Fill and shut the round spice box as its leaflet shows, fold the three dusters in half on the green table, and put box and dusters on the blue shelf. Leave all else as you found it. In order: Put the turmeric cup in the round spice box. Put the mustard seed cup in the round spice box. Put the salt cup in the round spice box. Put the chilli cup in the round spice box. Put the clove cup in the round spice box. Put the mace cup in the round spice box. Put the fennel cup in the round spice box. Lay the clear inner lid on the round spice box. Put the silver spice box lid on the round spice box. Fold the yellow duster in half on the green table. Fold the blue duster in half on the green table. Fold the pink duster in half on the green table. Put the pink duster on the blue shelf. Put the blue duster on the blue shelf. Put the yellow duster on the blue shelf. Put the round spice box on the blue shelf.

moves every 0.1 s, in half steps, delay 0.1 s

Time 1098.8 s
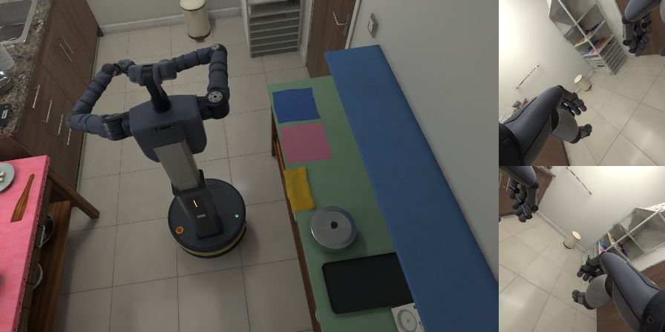C559 R359845617502597526486475596027t515526625i521568626m504568625r488568622l472570609e441791595 L310845620502597526473525407027t515474625i521432626m504432625r488432621l472430609e264820519

B555499498
B549499498
B543499499
B537500500
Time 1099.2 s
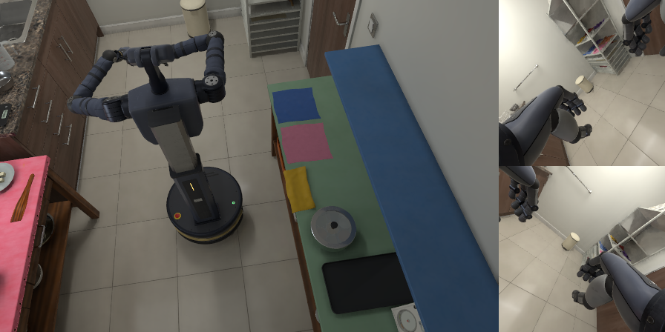C559 R355845640502597526487475596027t515526625i521568626m504568625r488568622l472570609e437791616 L306845644503597525471525408027t515474625i521432626m504432625r488432621l472430609e259820542

B530500501
B523500499
B515500499
B507500499
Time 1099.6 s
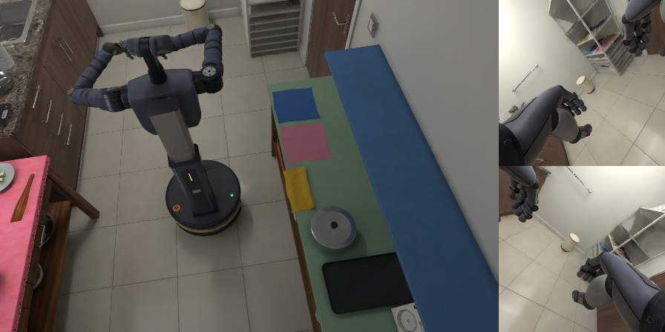C559 R353845652502597526487475596027t515526625i521568626m504568625r488568622l472570609e434791626 L303845656503597525472525408027t515474625i521432626m504432625r488432621l472430609e257820552

B502500497
B501500491
B501500484
B502500477
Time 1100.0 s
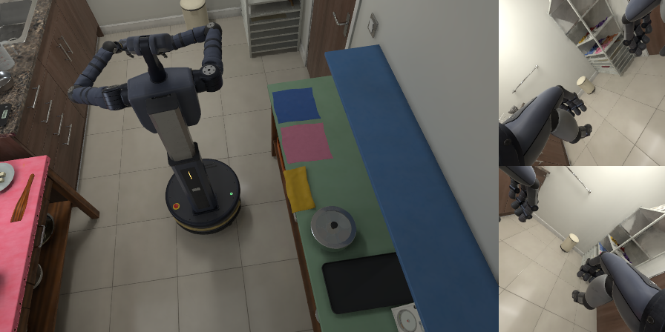C559 R354845653503597526489475596027t515526625i521568626m504568625r488568622l472570609e436791626 L305845657503597526470526408027t515474625i521432626m504432625r488432621l472430609e258820555

L503502503 B503500471
R503500500 L504500502 B503500465
B503499460
B504499454
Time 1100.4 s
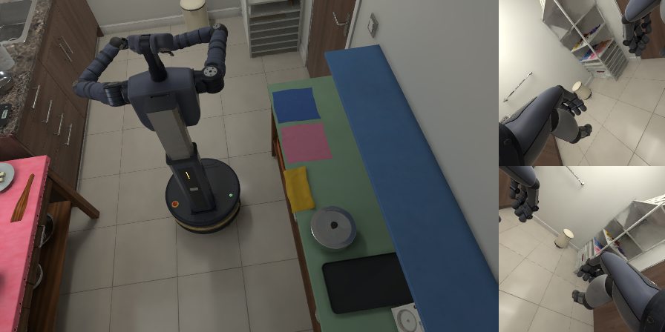C559 R367845657505597525497475597027t515526625i521568626m504568625r488568622l472570609e447791621 L318845666505597525462525411027t515474625i521432626m504432625r488432621l472430609e262820569

R503500500 B505499448
B506499443
B506499439
L503500500 B506499435
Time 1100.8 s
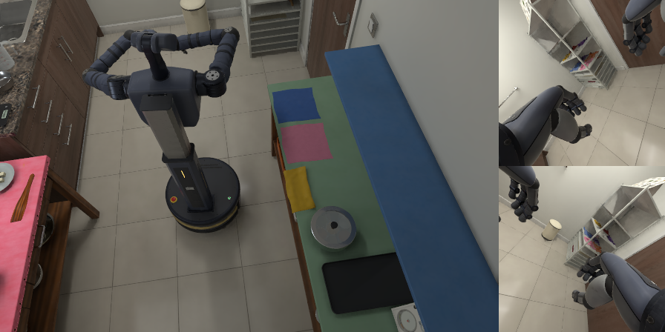C559 R390845660509597524513475596027t515526625i521568626m504568625r488568622l472570609e464791611 L344845677509597524448525418027t515474625i521432626m504432625r488432621l472430609e273820592

R501498499 B507499430
L501498499 B507499426
B507499423
B508499421
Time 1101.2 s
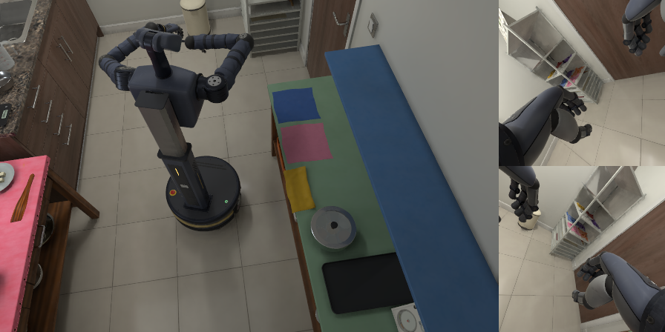C559 R421845659514597522533475591027t515526625i521568626m504568625r488568622l472570609e484791595 L379845685514597522432525431027t515474625i521432626m504432625r488432621l472430609e293820618

L501498499 B508499419
R501500499 B508499417
B508499415
B508499415
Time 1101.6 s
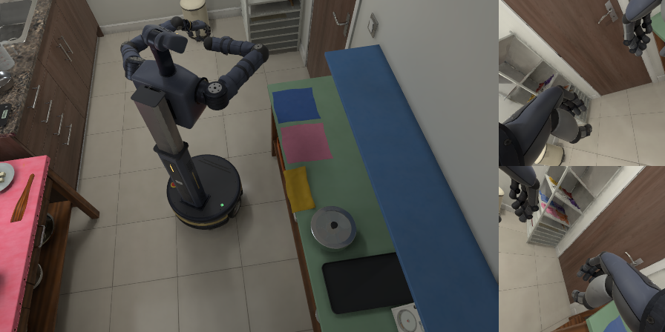C559 R456845649519597517555475580027t515526625i521568626m504568625r488568622l472570609e501791571 L421845685519597517417525450027t515474625i521432626m504432625r488432621l472430609e322820642

B508499416
B508499416
B507499417
B507499419
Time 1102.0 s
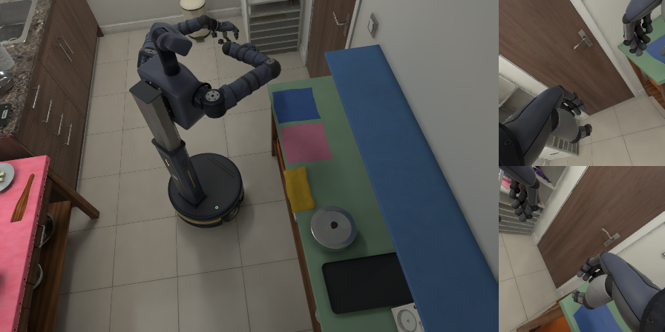C559 R488845630523597512573475563027t515526625i521568626m504568625r488568622l472570609e511791544 L463845674523597512407525473027t515474625i521432626m504432625r488432621l472430609e356820657

B507499421
B507499423
B507499426
B507499431
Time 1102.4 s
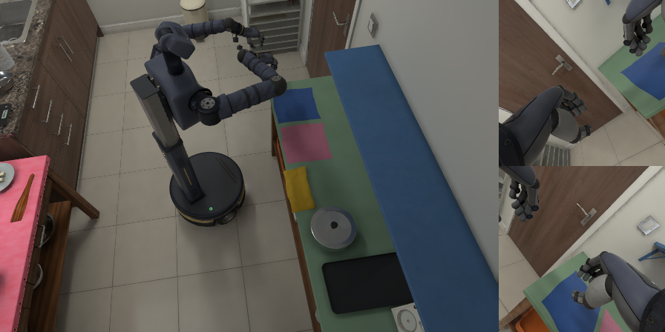C559 R512845606525597506586475544027t515526625i521568626m504568625r488568622l472570609e514791517 L498845654525597506403525496027t515474625i521432626m504432625r488432621l472430609e389820663

B506499435
B505499439
L497500500 B505499444
R499498501 B505499450
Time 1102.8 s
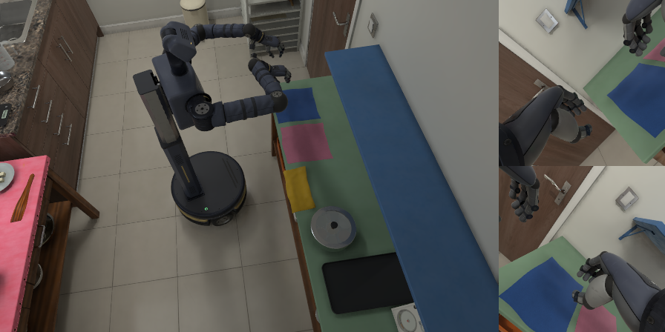C559 R527845583526597502593475527027t515526625i521568626m504568625r488568622l472570609e512791496 L523845632526597501404525515027t515474625i521432626m504432625r488432621l472430609e416820663

L499500501 B504499455
R499500501 B503499461
B503499467
B502499473
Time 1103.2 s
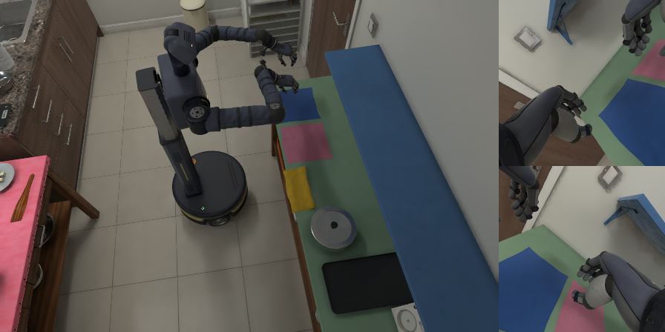C559 R534845566526597498596475514027t515526625i521568626m504568625r488568622l472570609e509791483 L537845615526597498407525527027t515474625i521432626m504432625r488432621l472430609e434820660

R499500501 L499500501 B502499480
B501499486
R500500503 L498500504
hold
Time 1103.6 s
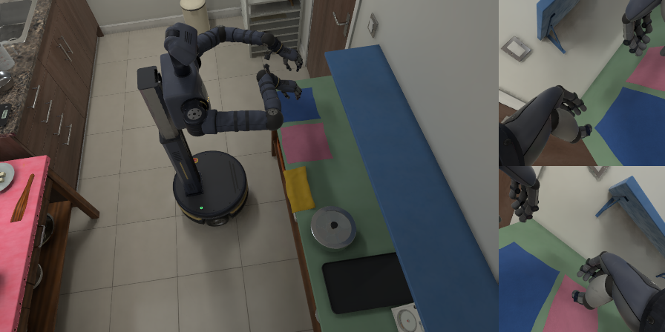C559 R536845559526597497596475509027t515526625i521568626m504568625r488568622l472570609e507791478 L542845608526597497409525532027t515474625i521432626m504432625r488432621l472430609e439820658

hold
L499498499
hold
hold
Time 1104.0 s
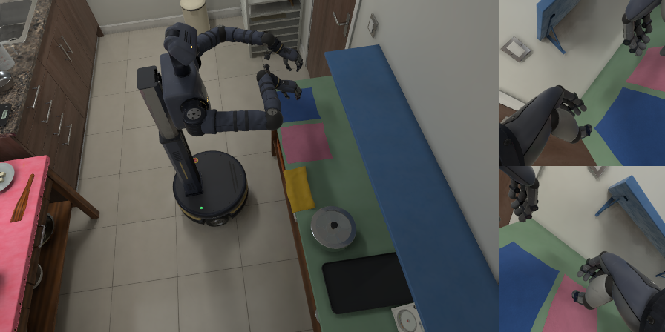C559 R536845559526597497596475509027t515526625i521568626m504568625r488568622l472570609e507791478 L541845608526597497409525532027t515474625i521432626m504432625r488432621l472430609e439820658

L500500500
R499498501
hold
hold
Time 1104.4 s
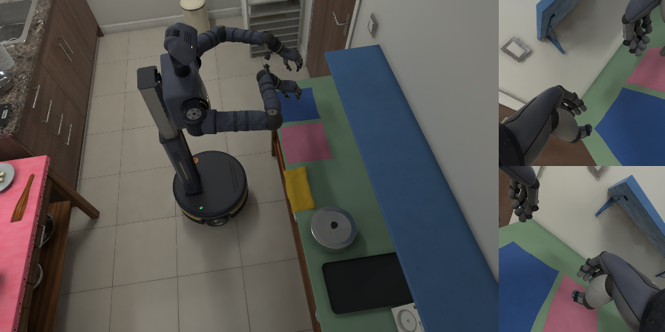C559 R536845559526597497596475509027t515526625i521568626m504568625r488568622l472570609e507791478 L541845608526597497409525532027t515474625i521432626m504432625r488432621l472430609e439820658

R497504500501500499500t500499500i500501500m500501500r500502500l500502500 L497504500499500499500t500501500i500499500m500499500r500499500l500499500 B500500500
R494510500502498496500t500490500i500510500m500510500r500510500l500510500 L492508500499498496500t500509500i500490500m500490500r500490500l500490500
R489516499502498493500t500482500i500518500m500518500r500514500l500518500 L486514502499496493500t500518500i500482500m501485501r500484500l500482500
R486518499502496493500t500476500i500524500m500518501r500521500l500520498 L480518502498496491500t500524500i500476500m501479501r500478500l500481499
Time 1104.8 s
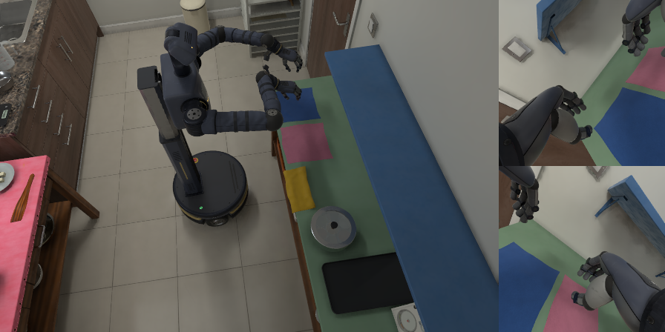C559 R535847559528596498595472510046t515517625i521578626m504578625r488577622l472581610e507793478 L540847608529596496409528530045t515483625i521423626m504423626r488422622l472419610e437821659

R482524500502496490500t500476500i500523500m500523500r500520501l501518495 L476522503498494491500t500524500i500479500m500476500r500479501l501482495
R480530499503496489500r500518499 L473526503498494489500t500516499m500482499r500483500l501489496
R476536500505494485500l500506497 L469534501497494484500t500508499i500492499l500492496
R475540499504492483500r500505499l500502499 L463538504495492483500
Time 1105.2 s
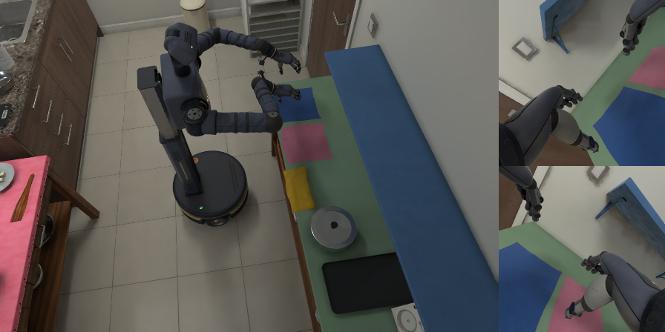C559 R531853559537593502592463512092t515493625i521601626m504600625r488600622l473598605e507798478 L534853609537593496411537526091t515507625i521401626m504400625r488399622l472401605e428825661

R472544498505492482500e498524507 L460540503495490483500i500498500
R470544500507492483500 L459542502495490483500
R470546500507492483500 L459544502495490483500
R470546500505494482500 L460544503495492483500
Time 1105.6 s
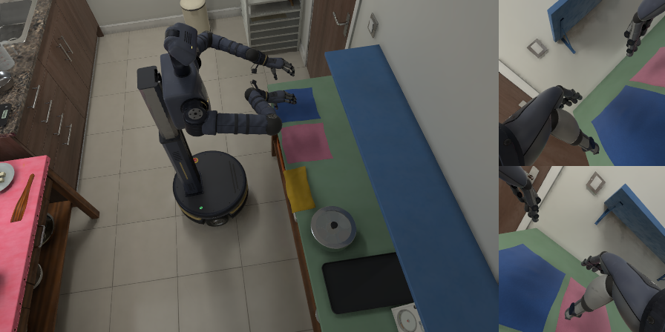C559 R526862560548587508586451516093t515493625i521601626m504601625r488602622l473599605e506804480 L526861610549587495415549517094t515508624i521399626m504399625r488398622l473402606e414833661

R472546498505494482500e490552507 L460544503495492480500
R472546498505492482500e484564501 L459542502495490480500
R472548498505492482500e479572495 L459544502495490483500
R475548499507492481500e476570494 L462544502495490483500
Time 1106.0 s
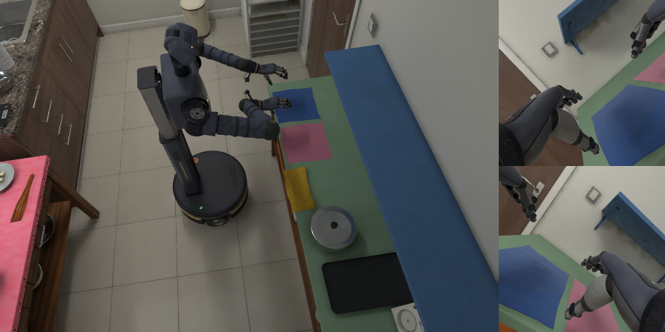C559 R520872560559579514577439518093t515493625i521601626m504601625r488602622l473599605e503817481 L518870610561579496422561510093t515508624i521399626m504399625r488398622l473402606e398845653

R480550499507492481500e474566491 L467548502497490481500
R483552499505492482500e471564491 L470552503497490481500
R487552498505494485500e469562490 L476554503495490483500
R490552498505494485500e468558491 L480556502497492484500
